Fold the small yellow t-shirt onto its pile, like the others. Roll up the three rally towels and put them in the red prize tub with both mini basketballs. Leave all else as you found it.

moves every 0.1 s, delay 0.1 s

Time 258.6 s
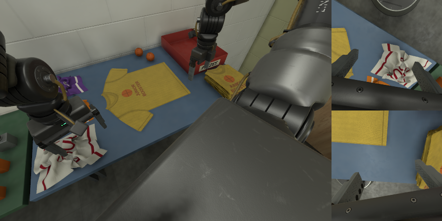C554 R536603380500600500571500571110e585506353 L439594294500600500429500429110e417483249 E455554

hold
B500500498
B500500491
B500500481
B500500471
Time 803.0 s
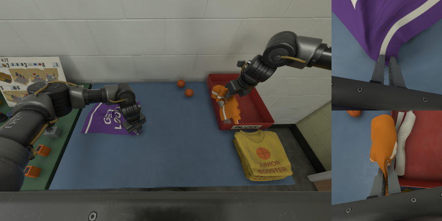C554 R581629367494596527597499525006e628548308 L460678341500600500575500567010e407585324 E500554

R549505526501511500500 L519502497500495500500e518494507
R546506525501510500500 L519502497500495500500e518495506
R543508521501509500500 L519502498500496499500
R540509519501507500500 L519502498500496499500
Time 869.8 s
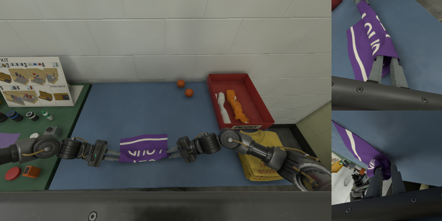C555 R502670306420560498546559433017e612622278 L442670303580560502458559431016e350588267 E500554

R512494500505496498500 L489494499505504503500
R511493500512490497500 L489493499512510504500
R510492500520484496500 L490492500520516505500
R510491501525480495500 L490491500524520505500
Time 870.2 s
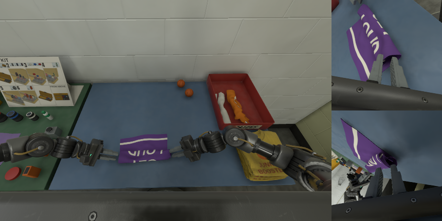C555 R506668306422563498553565445017e616619280 L437668303578563502449565443016e348584266 E500554

R509492501523480496500 L491492499523520505500
R507495500515486497500 L494494500515514504500
R503498499506494499500 L497498500506506502500
hold
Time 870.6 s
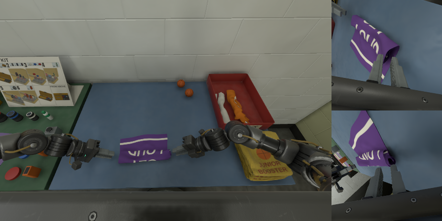C555 R510665306426567498566572477017e617616282 L434665303574567502435572474016e347581265 E500554

hold
hold
hold
R500500500517485501500e502495503 L501500500517515500500
R500500500534470502503 L501500500534530500503
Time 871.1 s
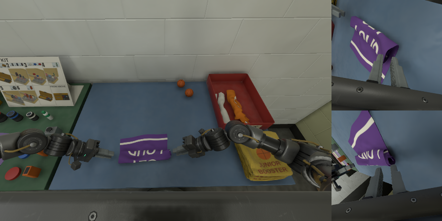C555 R509665306426567498566574486017e618615283 L434665303574567502434573483016e347581266 E500554

R501500501543462502500 L500499501543538500500
R500500500544461502504 L500499501544539500504
R500499500545461503500 L500499501545539500500e500496505
R500499500544462503500 L500500500544538500500
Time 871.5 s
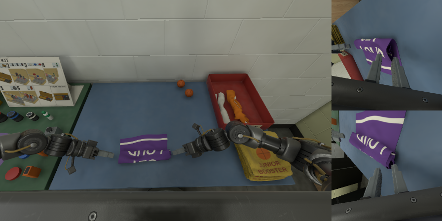C555 R509665307424565498551560561021e619613284 L434665303576565502446560559020e347580266 E500554

R501500500545461502500 L500500501545538500500
R501500501545462502500 L500500501545538500503
R501500500545462503503 L500500501545538501500
R500500500545462503504e503493505 L500500500546538501500
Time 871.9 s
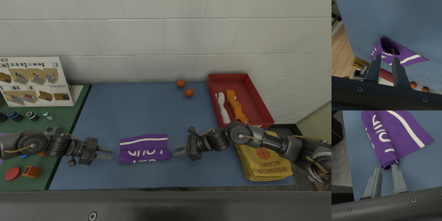C555 R510665307423564498505508600024e620611285 L434665304577564502490508599023e347579267 E500554

R500499500545463502500 L501499500545538500500
R500499501545463502500 L501499500545537500503
R500500500545463503500 L501499501545537500500
R500500500546463503503 L500500500546536500500
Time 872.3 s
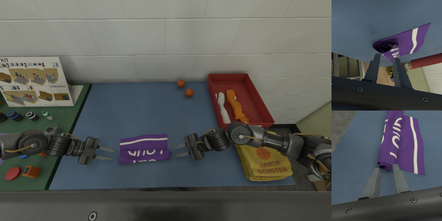C555 R509665307422563498457450575025e621609287 L434665304578563502539450577026e347579267 E500554

R501500500546464503500 L500500501546537500500
R500499501546464503508 L500500500546536500513e500497503
R498501500547463503500 L503501501548537500500
R494503500549463503509 L504503500548537500512
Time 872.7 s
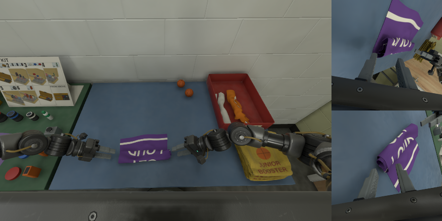C555 R509665307421561498439421504036e621607288 L435665304579561502561421506039e347579269 E500554

R493504500549463504500e496498506 L506504501549537499500
R492504500550463504508e496497507 L505504501550537499511
R493504501550463504500 L506504500550537499500
R493504500550464504509 L506504500550536499512
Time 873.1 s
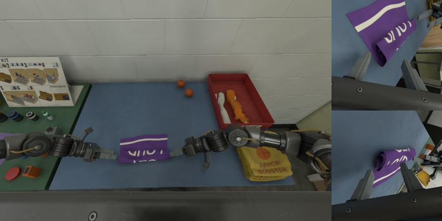C555 R506667307419559498461444427053e620607291 L437667304581559502542444429062e348580271 E500554

R493503500551465504500 L506504500551536499500
R493504499547467504500 L505504500548533499500
R495503500531478502500 L503502500531521500500
R498501501513491501500 L501501500513509500500
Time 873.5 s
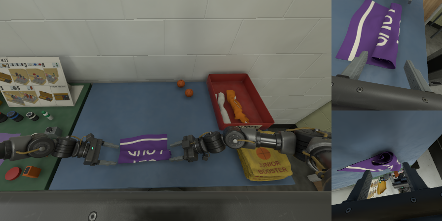C555 R504668307417556498501498400062e618607293 L439668304583556502504498400075e349582272 E500554

hold
R501500499500500500500
hold
hold
R495503500 L503503500
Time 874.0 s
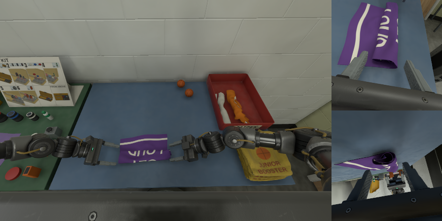C555 R504668307417556498502500400062e618607292 L439668304583556502502500400075e349582272 E500554

R491507499 L506507500e504504507
R488510499 L507510500
R488511499500500500497 L507510500500500500497
R488510499 L507510499
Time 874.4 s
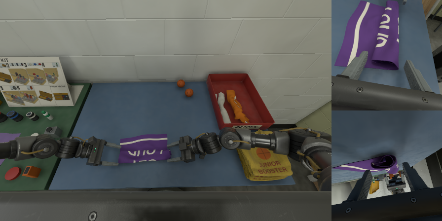C555 R500671307417556498503500400062e614610293 L441671304583556502502500400075e351584275 E500554

R489510499 L507510499
R492508500 L505509500
R496507500 L504508500
R499505500 L502505500
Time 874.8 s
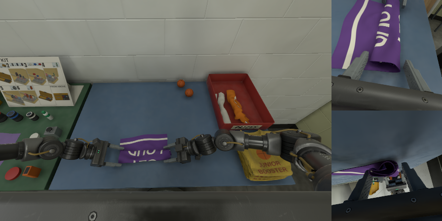C555 R496675307417556498503500400059e610613293 L444675304583556502502500400072e353587276 E500554

R500503499 L501502500
L500501500
hold
hold
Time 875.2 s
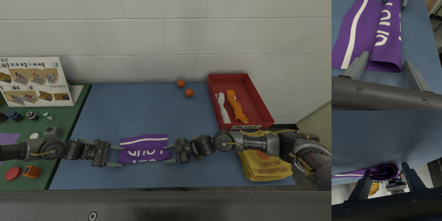C555 R496676307417556498503500400059e610613293 L444676304583556502502500400072e353588276 E500554

R500500501500500500488 L500500500500500500486
hold
hold
hold
hold
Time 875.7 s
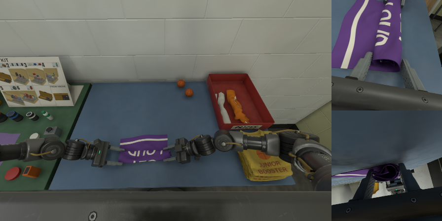C555 R496676307417556498503500400048e610613293 L444676304583556502502500400058e353588276 E500554

hold
R500500500500500500490 L500499501500500500490
R500500500500500500490 L500499501500500500490
R500500500500500500497 L500500501500500500496
hold
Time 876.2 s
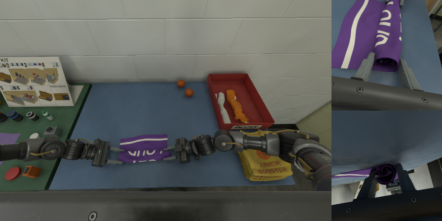C555 R496676307417556498503500400034e610613293 L444676305583556502502500400048e353588276 E500554

hold
hold
hold
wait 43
R500500500500500500490 L500500500500500500490
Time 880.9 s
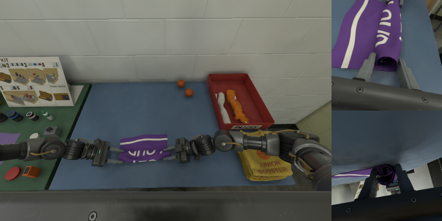C555 R496676307417556498503500400034e610613293 L444676305583556502502500400043e354588276 E500554

L500500500500500500490
L500500500500500500490
R500500500500500500497 L500500500500500500493
hold
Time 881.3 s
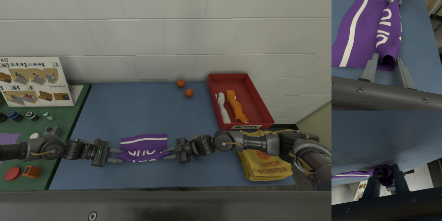C555 R496676307417556498503500400022e610613293 L444676305583556502502500400033e354588276 E500554

hold
hold
hold
R500500500500500500490 L500499500500500500490
L500499500500500500490
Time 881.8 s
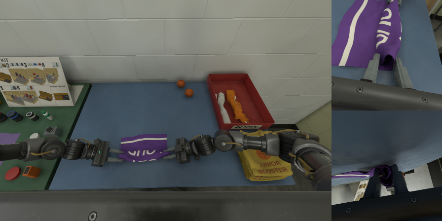C555 R496676307417556498503500400013e610613293 L444676305583556502502500400019e354588276 E500554

L500500500500500500496
hold
hold
hold
R500500500500500500494 L500500500500500500493
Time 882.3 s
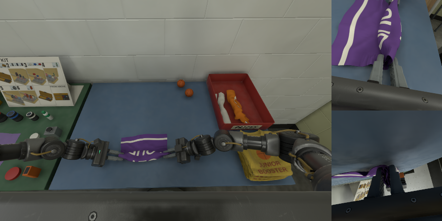C555 R496676307417556498503500400013e610613293 L444676305583556502502500400015e354588276 E500554

R500500501500500500494 L500500500500500500493
R500500501500500500494
hold
hold
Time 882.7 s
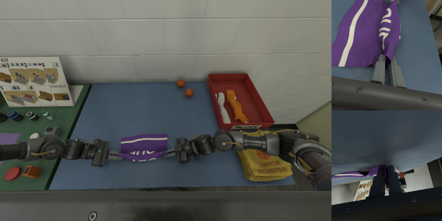C554 R496676307417556498503500400008e610613293 L444676305583556502502500400009e353588277 E500554

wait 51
R499491502498502503500 L499491503498498497500
R499482505495503507500 L499482505495497493500
R499476507493504509500 L498476506494496491500
R499477507491505509500 L498477505492495491500
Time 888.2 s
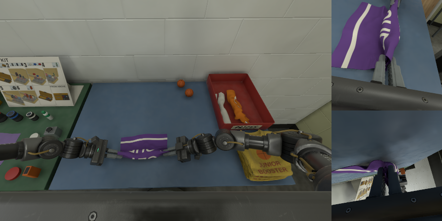C555 R496670309413550498499494400008e612612292 L443670306587550502506494400008e352586275 E500554

R499480506480510508500 L498481505481490491500
R499485506467516506500 L499485505468484491500
R500491505456521503500 L499491504456479494500
R500496504450523501500e500505494 L499496503449477497500
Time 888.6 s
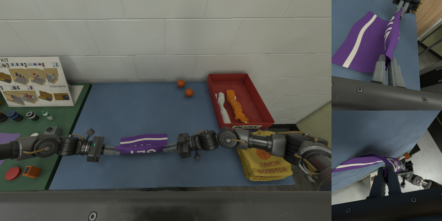C555 R496664311409541498482456412007e613613290 L443664308591541502522456413008e351586272 E500554

R500499502446525499500 L500499502445475498500
R500500503445525498500 L500500502445475498500
R500500501445524498500 L500500502445475498500e500502498
R500500502445525499500 L499500502445475499500
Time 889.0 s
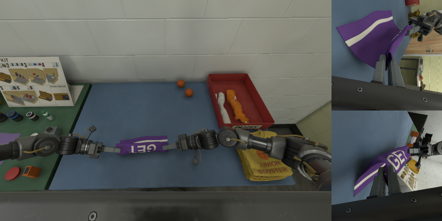C555 R495663312409541498461411475007e613616287 L443663309592540502540411477007e351587271 E500554

R500500502445525498500 L499500502446476499500
R501500503445524498500 L498500501446476499500
R501500503445524498500 L498500501445476498500
R501500502446525498500 L498500502445475499500
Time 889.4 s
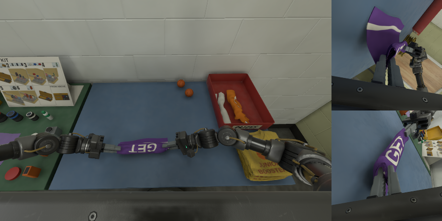C555 R495663313409540497465423554006e611619284 L443663310591541502533423555005e351588270 E500554

R500500502445525498500 L499500502445475499495
R499499502449523499500 L500499501449477499500
R499500501466515499500 L500499501466485499500
R500500500486506499500 L500500501486494499500
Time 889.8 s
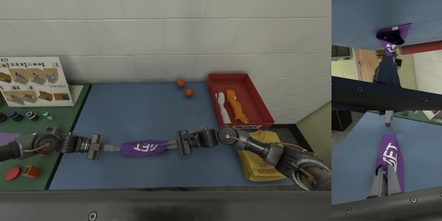C554 R495663314409541498487475596006e610622281 L442663310591541502509476597000e351590268 E500554

hold
R500500500500500500500 L501500500500500500500
hold
hold
